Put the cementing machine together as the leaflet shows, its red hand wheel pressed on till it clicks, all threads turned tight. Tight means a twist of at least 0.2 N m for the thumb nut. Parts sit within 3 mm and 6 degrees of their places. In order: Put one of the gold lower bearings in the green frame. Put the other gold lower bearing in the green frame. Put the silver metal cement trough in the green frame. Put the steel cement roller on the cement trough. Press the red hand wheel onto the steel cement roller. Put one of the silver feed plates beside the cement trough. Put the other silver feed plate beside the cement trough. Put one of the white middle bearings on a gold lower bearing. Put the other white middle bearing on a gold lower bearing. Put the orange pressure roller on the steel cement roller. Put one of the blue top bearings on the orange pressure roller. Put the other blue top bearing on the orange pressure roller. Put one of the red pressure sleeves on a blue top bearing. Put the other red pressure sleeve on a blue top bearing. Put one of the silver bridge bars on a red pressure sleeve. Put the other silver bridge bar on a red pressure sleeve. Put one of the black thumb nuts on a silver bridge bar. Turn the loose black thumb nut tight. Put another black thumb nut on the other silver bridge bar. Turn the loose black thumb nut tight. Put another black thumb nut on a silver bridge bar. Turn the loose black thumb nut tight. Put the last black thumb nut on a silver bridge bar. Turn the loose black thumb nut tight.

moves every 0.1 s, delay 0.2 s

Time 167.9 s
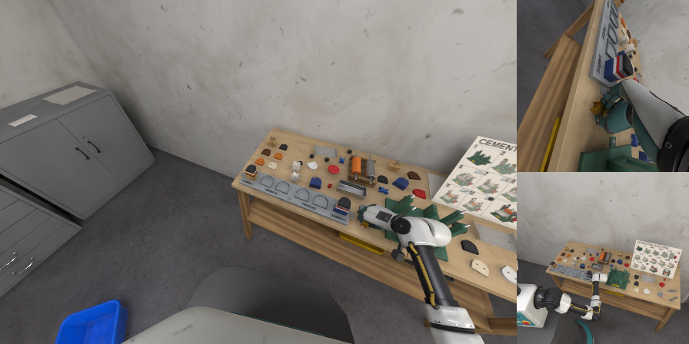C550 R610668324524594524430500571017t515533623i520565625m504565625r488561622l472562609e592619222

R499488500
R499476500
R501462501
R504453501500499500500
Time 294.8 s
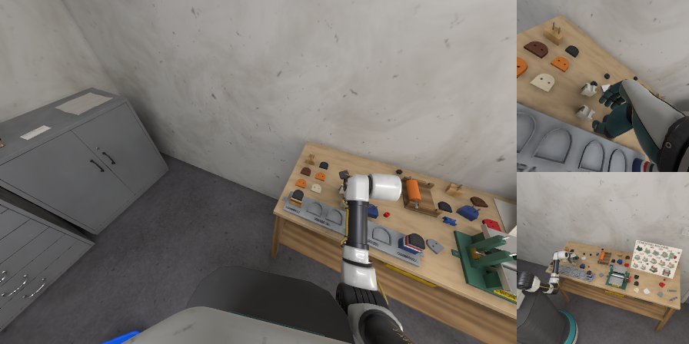C550 R596648344500600500552500585039t515520624i521574625m504574625r488575622l472577609e557629254

hold
hold
hold
R497512504500501500500
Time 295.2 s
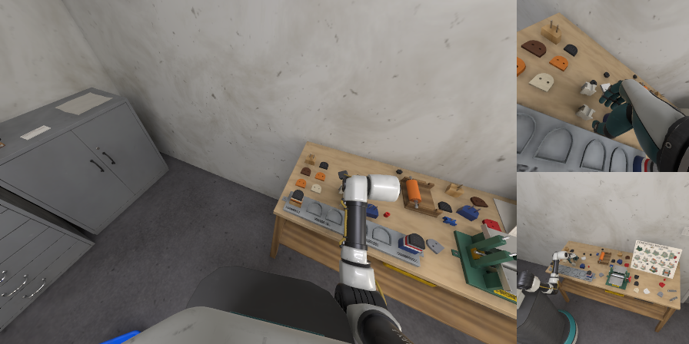C550 R596648343500600500553500585039t515520624i521574625m504574625r488575622l472577609e557629253

R497525508500502500500
R497531507500502500500
R498526503
R498520500
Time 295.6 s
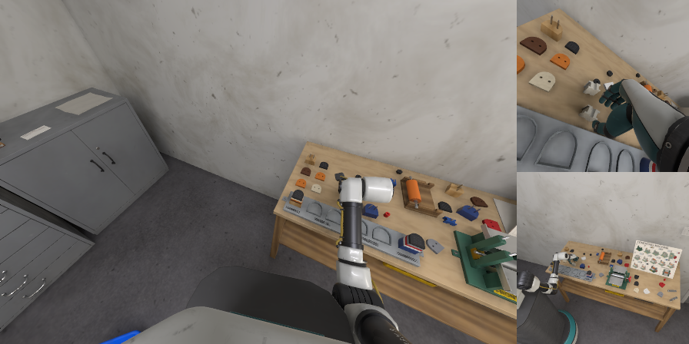C550 R595656346500600500554500584039t515520624i521574625m504574625r488575622l472577609e555629254

R499515499
R499508499
hold
hold
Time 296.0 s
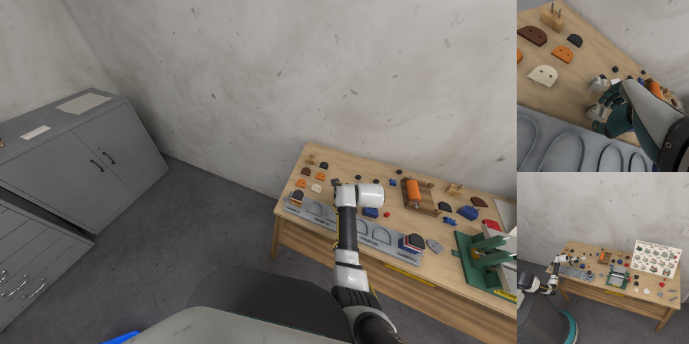C550 R595663346500600500554500584039t515520624i521574625m504574625r488575622l472577609e554630252

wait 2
Rt500511500i500489500m500488500r500488500l500489500
hold
Rt500511500i500488500m500488500r500488500l500489500
Rt500509500i500495500l500494500
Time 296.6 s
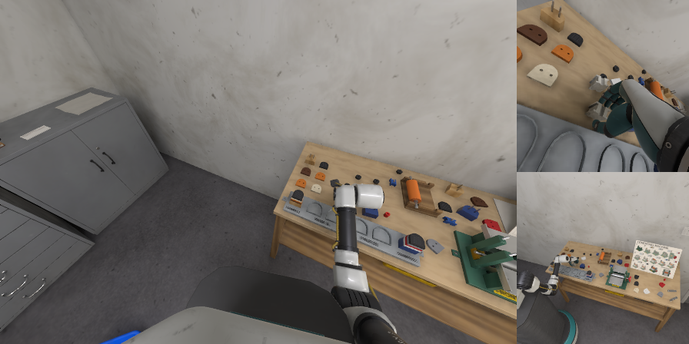C550 R595663346500600500554500584024t515527624i521566625m503566625r488566622l472569610e554630252

Rt500502499i500499499m501499499r500495500l500495500
Rt501511496i500495498m501498498r500497500
Rt502519493i500490496m501495497
Rt502521493i499489497m500494498
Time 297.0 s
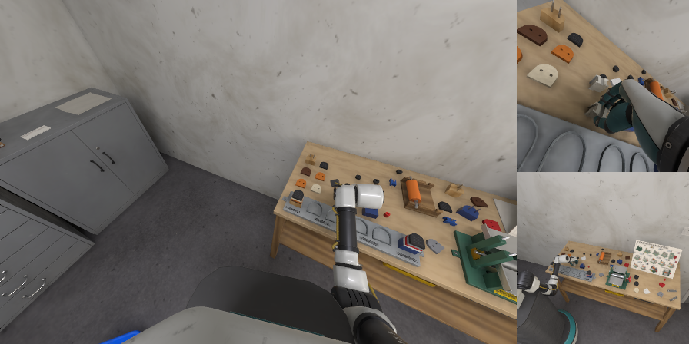C550 R595663346500600500554500584019t515530624i521564625m504564625r488559622l472562610e554630252

Ri499487496m500492497r500499500l500498500
hold
hold
R499489499
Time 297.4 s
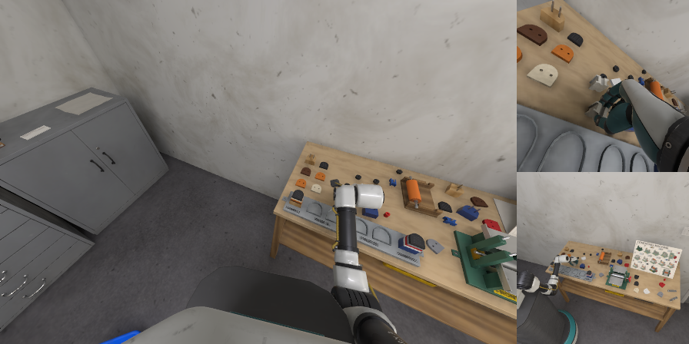C550 R595663346500600500554500584017t516531624i521564625m504563625r488558622l472560609e554630252

R500478499
R503465497500501499500
R509460494500504499500
R521465487500510500500
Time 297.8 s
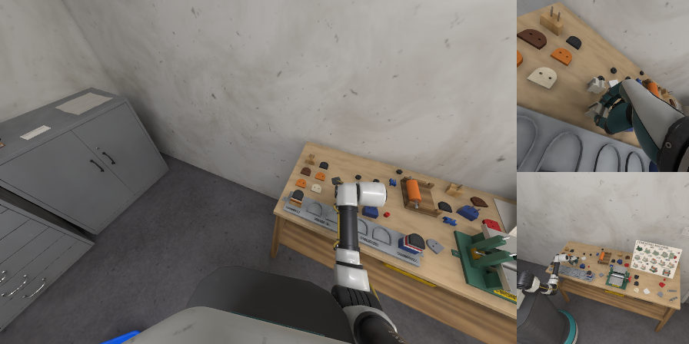C550 R595656346500600500555500584017t516531624i521564625m504563625r488558622l472559609e555629253

R533473480500516500500
R541481475500519500500
R543484473500520500500
R544485472500520500500
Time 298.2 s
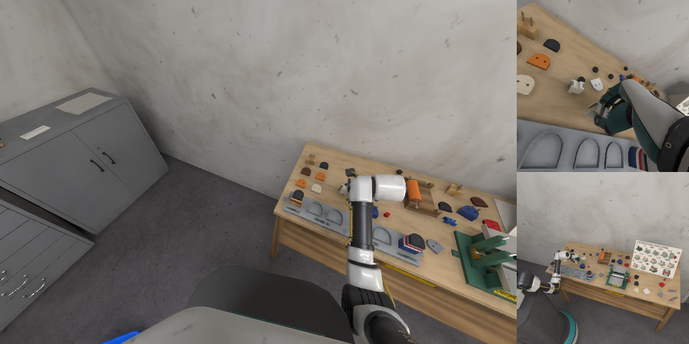C550 R607645339500600500569499573017t516531624i521564625m504563625r488558622l472559609e564628252

R544484472500520500500
R545484473499521500500
R545484473499521500500
R544485474500520499500
